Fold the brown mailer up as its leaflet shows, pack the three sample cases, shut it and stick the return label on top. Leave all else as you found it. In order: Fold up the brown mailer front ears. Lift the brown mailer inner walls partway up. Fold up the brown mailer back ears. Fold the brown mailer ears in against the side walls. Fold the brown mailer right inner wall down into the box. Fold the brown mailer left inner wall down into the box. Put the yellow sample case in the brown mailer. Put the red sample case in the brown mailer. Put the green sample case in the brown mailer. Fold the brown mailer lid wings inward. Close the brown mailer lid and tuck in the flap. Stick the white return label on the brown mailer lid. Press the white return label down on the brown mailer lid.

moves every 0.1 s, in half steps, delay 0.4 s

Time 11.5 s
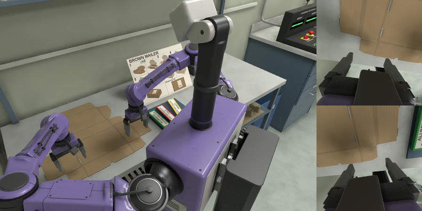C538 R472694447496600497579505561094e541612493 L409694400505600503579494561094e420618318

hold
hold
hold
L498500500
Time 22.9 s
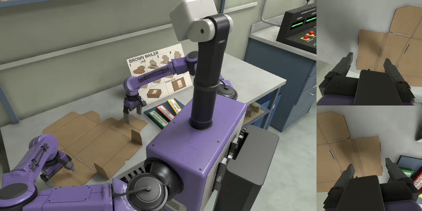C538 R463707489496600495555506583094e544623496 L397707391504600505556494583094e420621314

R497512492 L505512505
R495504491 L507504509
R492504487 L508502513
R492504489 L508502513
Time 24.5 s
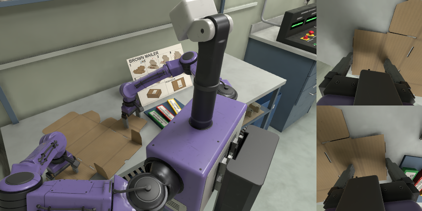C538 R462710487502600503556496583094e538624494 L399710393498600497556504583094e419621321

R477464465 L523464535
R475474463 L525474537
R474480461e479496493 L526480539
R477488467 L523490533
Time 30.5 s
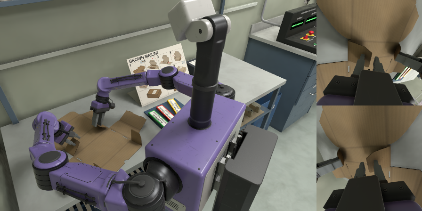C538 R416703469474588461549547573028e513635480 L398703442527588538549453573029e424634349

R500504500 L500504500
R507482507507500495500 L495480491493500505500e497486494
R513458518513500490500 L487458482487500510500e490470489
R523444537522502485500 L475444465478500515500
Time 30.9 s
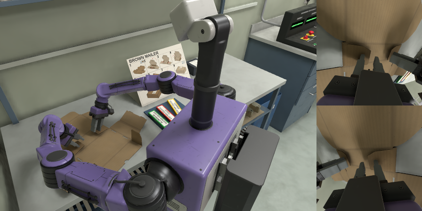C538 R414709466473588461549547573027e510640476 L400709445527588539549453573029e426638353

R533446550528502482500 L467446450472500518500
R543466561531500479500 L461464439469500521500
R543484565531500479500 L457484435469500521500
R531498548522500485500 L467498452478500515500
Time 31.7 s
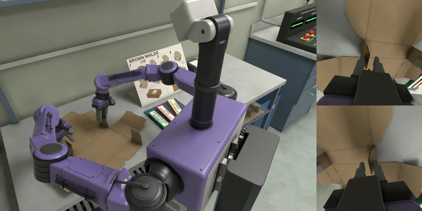C538 R423699478487598483555521581027e511628479 L392699433512598518555479581029e424627350

R500500500
hold
R506502497502500498506 L502504500500500500504
R537508477507500495500e525488523 L505518495494500501500
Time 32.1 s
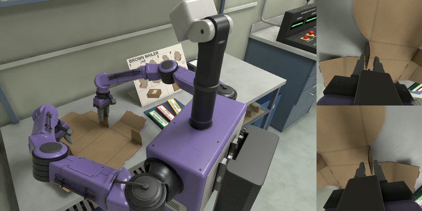C538 R424699480489598485555518582027e511627479 L391699431510598515555482581029e424626350

R575516455515500492508e552476541 L509534491486500504504
R599520440520500497500e565464549 L511544488483502506500
R604522435523502503500e571462545 L511544490483502506500
R600522436522502515500 L507530493487500506500
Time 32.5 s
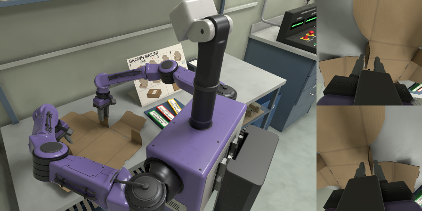C538 R426699479491599487555516582027e513626480 L391700431510599514555483582033e424626351

R596522436523502523500 L504516497
R594520436522502529500e564476527
R594520434523502531500e556486523 L500500500500500500500
R592520435523502533500e543500516
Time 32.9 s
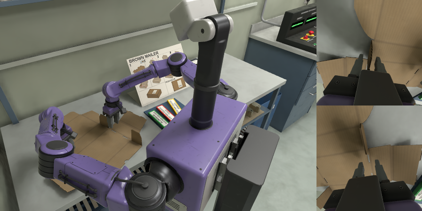C538 R443703468489599501556506583035e525620488 L393707429506600504556493582037e426629355

R584518438523500531500e526510511 L502500500500500500464
R556510456515500522500e513510506
R527502478 L500500500498500502500
hold
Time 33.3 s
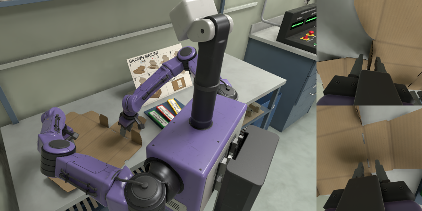C538 R460707457470594516556504583035e536617493 L393708429506600503556495583037e427629356

R502502500
L500500500498500500500
R500502500500500500464
hold
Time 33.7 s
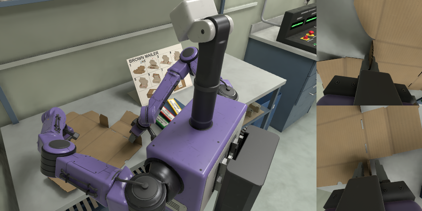C538 R467708451461590522556504583035e538618493 L393708429505600502556495583007e427629356

hold
hold
hold
hold
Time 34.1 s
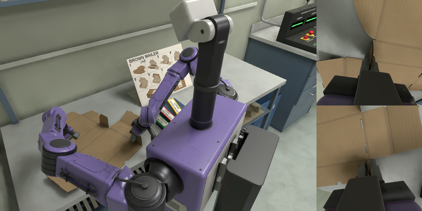C538 R467708451461590522556504583007e538618494 L393708429505600501556496583007e427629356

R500500500498500498500
R498498502492500489500
R497496505487500480500
R495496505482500470500
R493496505477500467500
R491496505475500463500
R491496505475502463500e479502493
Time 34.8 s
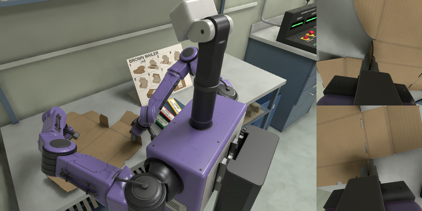C538 R467708452465591519556504583006e537617493 L393708429505600501556496583007e427629356

R491496505475502463500
R491498505475502463500 L500500500
R491500505474500461500
R491500505474500461500
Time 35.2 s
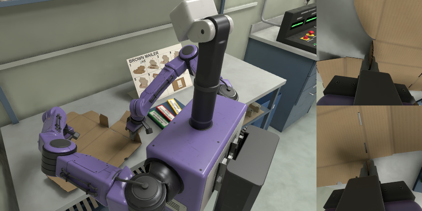C538 R466707452481598509556504583006e536615492 L393708429505600501556496583007e427629356

R491502505474500461500
R491502507475502463500e453532478
R491504507475502463500e450538475
R491504507477500463500e447540469
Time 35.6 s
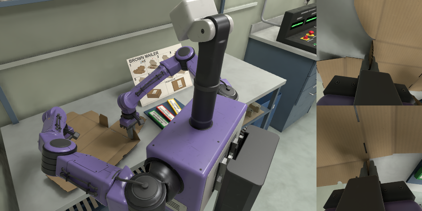C538 R464707454507599491557503582006e528617489 L393708429504600501556497583007e427629357

R491506505477500463500
R491506505477500463500
R491508505475500463500
R493508505477500465500
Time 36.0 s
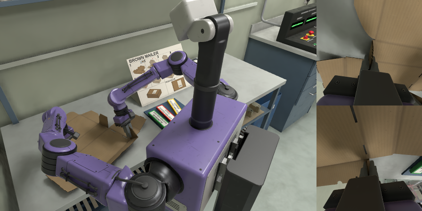C538 R462706455530592475558503581006e519623485 L393708429504600501556497583007e427629357

R495508505482500472500
R496506503
R502504500505500503500
R506502497517500522500
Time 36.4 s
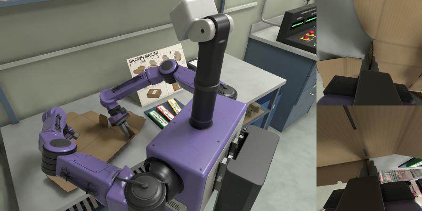C538 R461707456550578462558502581006e509631476 L393708429505600501556497583007e427629357

R510500497523502533500e557450561
R512500496523502535500
R511500494523500535500
R511500494525500535500 L500500500500500502500
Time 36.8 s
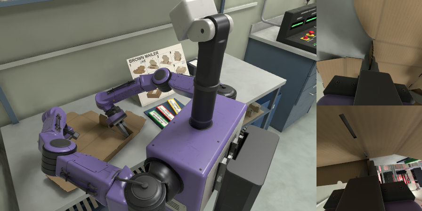C538 R460707456554573459558502581007e508631475 L393708429505600501556496583007e427629357

R511500494525500535500 L502498500504500512500e489486479
R509500495523500535529 L504496499508500525500
R507500495518500526500 L506494497511500535500
R500500500510500517500e522492511 L508494497514498540500e484454456
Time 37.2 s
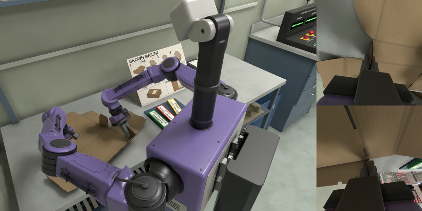C538 R462707455536589472558502581006e518622484 L393708429505600501556496583007e427629356

R471496520505498507500 L510494497514498542500
R439494541500496502500 L510496497514496544500
R419492556498496498500e450524473 L510496499513496547500
R411494559498496498500e445534467 L510498497513494547500
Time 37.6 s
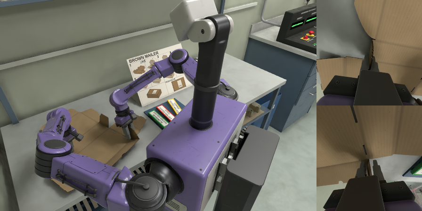C538 R463707454517597484558503581035e525617488 L394707428490599506556501583007e424622350

R412494561498496498500 L510498497514494544500e510470511
R412492561498494498500 L512498496516494544500e510480515
R413492559 L510500497518496542500
R417492554500496500500 L510500497519496538500
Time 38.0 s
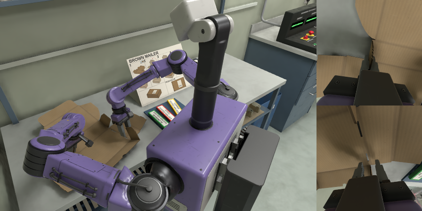C538 R455706460516598485556503582035e521619486 L395706428466593512553508585007e424616347

R439494539 L506500497516498528500
hold
hold
R498500502
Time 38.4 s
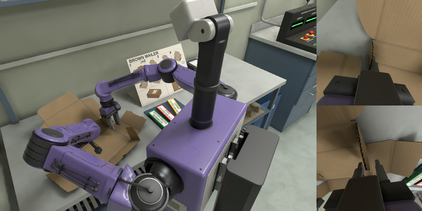C538 R437704472518597484554504584035e506628473 L397706427440578519546513588007e426611350

R500500502500498500500
hold
hold
R500500498500500500464
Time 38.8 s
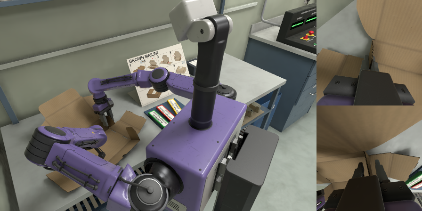C538 R432704476518597484553504585035e502631468 L398706427434571523544513589007e427611351

hold
R500500500
hold
hold
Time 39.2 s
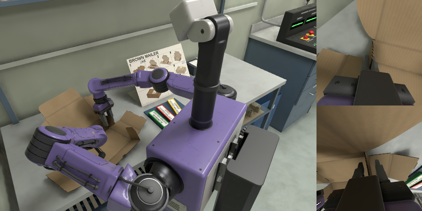C538 R432704476518597484553504585035e501631468 L398706427434571523544513589007e427611351

hold
L500500500500500502523
R500500502505502503500
R502502500507502509500 L500500500500500502528
R504502497510500515500 L518488487499502492500
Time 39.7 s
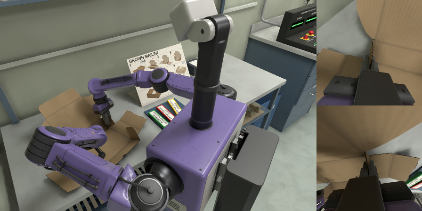C538 R432704475518597484552504585006e501631468 L398706427434571523544513589007e427611351

R506502497510500517500 L545474472495504478504
R506504497510500517500 L568468454492508469500e491456439
R506504497510500517500 L581476442491510467500e490462431
R503504495510500517500 L588498437496508468500e489478435
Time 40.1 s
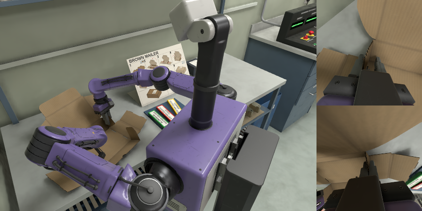C538 R432704475515598487553503585006e504628471 L399706426434572523545513589036e426611351

R503504495510500517500 L588520437498508472500e491492447
R504504497510500517500 L588538437499506476500e487506453
R506504497510500515500 L586544436499506478500
R506504497510500517500 L564542453500504484500
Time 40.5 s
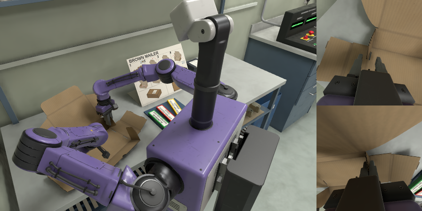C538 R433704475505600493553503585006e510624477 L412701417450583523551507586040e425604340

R506504497510500517500e527488520 L531534477
R506504497513500518500 L498524502
R504506497513500518500 L476514517
R504506497513500520500 L467504523
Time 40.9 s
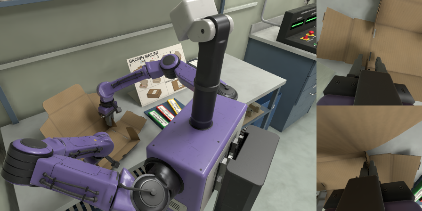C538 R434705474496600499552503585006e514621480 L425707407461589524555501584040e423605334

R505506495513498522500 L465498523
R505506495515500522500 L463498521
R505508495515500522500 L463500523
R505508495515498522500e515492508 L461502524
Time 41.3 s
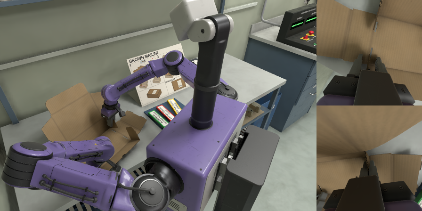C538 R435705474483598508552502585006e519617484 L424711408463590524555500584040e423608334

R505508495515498522500 L461506524502500502494
R503508495515498520500 L459508526505500505500
R503508495513500518500 L459510526505500509493
R501508496510500515500 L461514524505500509500e495524509
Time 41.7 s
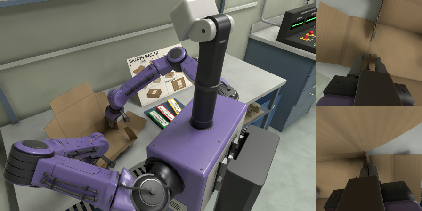C538 R436706473470594517552502585006e522614486 L418710412464590524555500583040e423608335

R502506498508498513500 L463518521505500507500e495526509
R500504498505498509500 L470518516505500505500
hold
hold
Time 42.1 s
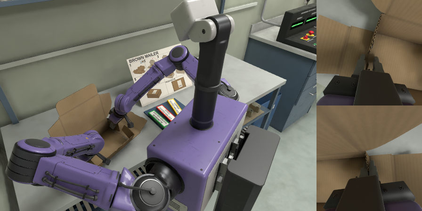C538 R437707472459588524552501585006e524613486 L413710415461588526555500583027e423608337

hold
L498512498
hold
L494512501
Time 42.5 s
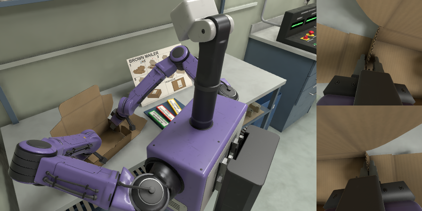C538 R437707472455585526551501586006e525614487 L409711418460588527555500584027e422611338

R498502500498500498500 L491512505
L485512508
L483510510
R498502498 L485508508
hold
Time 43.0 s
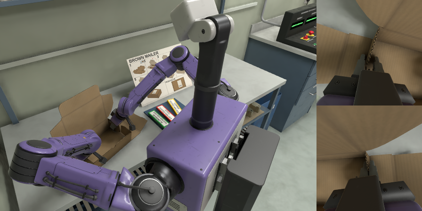C538 R437707472455585526551501586006e525614487 L408711418460587527555500584027e422611338

hold
hold
hold
L496508501502500502473
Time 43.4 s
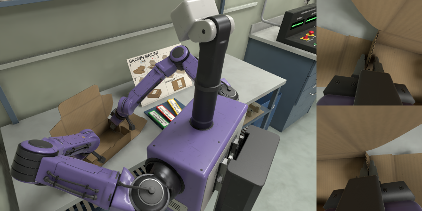C538 R437707472456586526552501586006e525613487 L406711420459587527555500583027e423612339

hold
hold
hold
hold
hold
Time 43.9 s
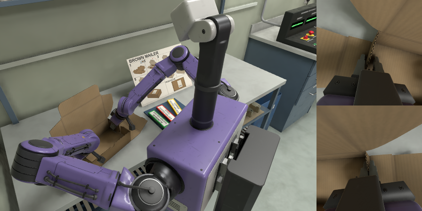C538 R437707472456586526552501586006e525613487 L406711420459587527555500583026e423612339

R496502501500498500523
L498514500
R502488500
R523454489
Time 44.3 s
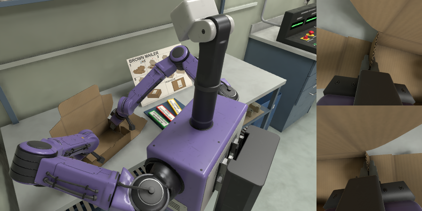C538 R437707472456586526552501585006e525613487 L406711420460587529556498583007e422612338

R542422482498500498500
R554410482493502495500e567444515
R558420496486502490494
R555450519477502483500
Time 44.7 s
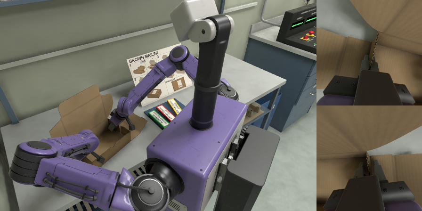C538 R438706472455586526551501586029e526612487 L406711420460587529556498583007e422612338

R550478538468502476489
R545496548464504473500
R541500551464504473495e545526520
R541500551464502473500
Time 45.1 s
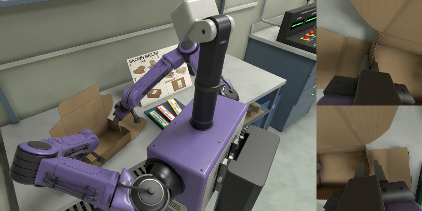C538 R447691469458588522552504585023e539603490 L406711420460587529556498583007e422612339

R544504554464502475495
R551516564466502476500
R557530575471502482500
R562546582481502491500e542542514
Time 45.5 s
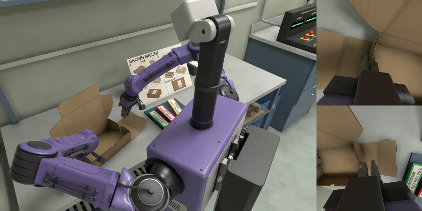C538 R455690476471596506554512583013e546605493 L406711420460587529556498583007e422612338

R557558579490502497493e542542512
R545570560494500501500e530544510 L498514498
R526574539
R510574517
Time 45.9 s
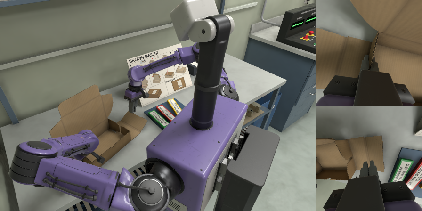C538 R465693489485598484558522579007e554613496 L406711420460587529556498583007e422612338

R494564497498500502500
R478542475495500505500
R468514460487500510500
R463478455480500515500
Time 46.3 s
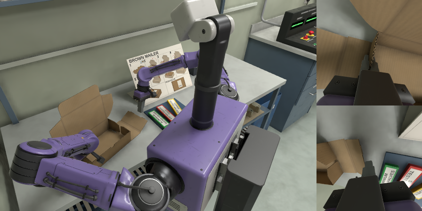C538 R473703498485597480558525578000e557618497 L406711420460587529556498583007e422612338

R466452456476500517500
R463436453474500520500
R461434451478500517500e512498500
R459438449484500512500e502496500
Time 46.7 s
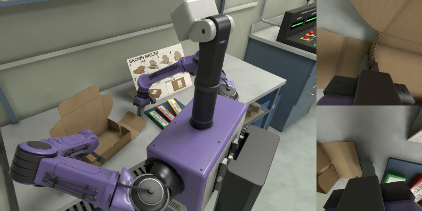C538 R470711494482595475557531576000e554622497 L406711420460587529556498583007e422612338

R456446448e486490498
R456454446494500503500
R456464448
R461476453496500503500
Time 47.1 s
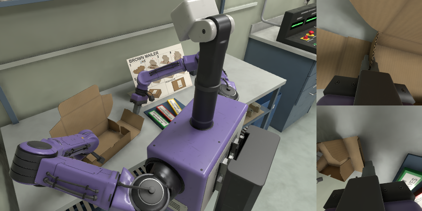C538 R465701487472589464553546571000e557621498 L406711420460587529556498583007e422612338

R471490464495500505521
R483506482491500505500
R495520497487500508540
R503530506482500513531
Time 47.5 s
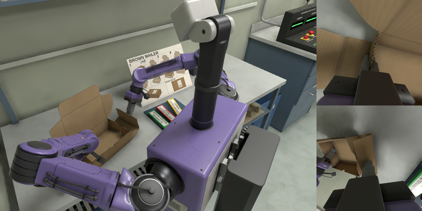C538 R457692476470586460551550569000e552618497 L406711420460587529556498583007e422612338

R501532504476500517526
R493528493469500523500
R483522482469500523500
R476514471478500517500
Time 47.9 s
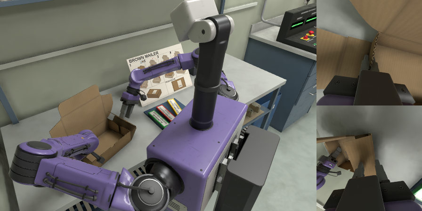C538 R454692473466583455549556566052e552621497 L406711420460587529556498583007e422612338

R471508464491500507496
R468502460509500493500e467490498
R471502464520500483495
R478502473528500480500
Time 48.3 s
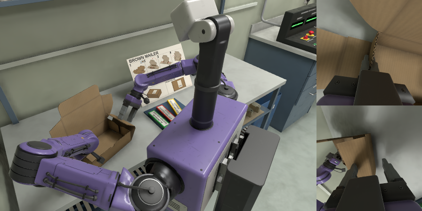C538 R453697471456568441541573555074e554629498 L406711420460587529556498583007e422612338

R485504482528500480495
R488506488528500480500
R491508491527500478495
R491512493529500478500
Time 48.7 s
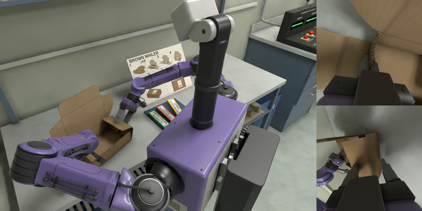C538 R448697466458571443542571557067e550628497 L406711420460587529556498583007e422612338

R491518493529500478500
R491524493528500480500
R493528495528500480493
R496530499528500480500e443478468
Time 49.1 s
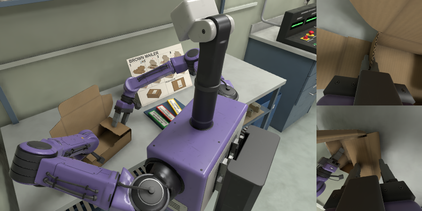C538 R446697462468585458551552568057e539617494 L406711420460587529556498583007e422612338

R501530504529498478491
R503526510533498475500
R506522511535500473493
R506520511537500473500
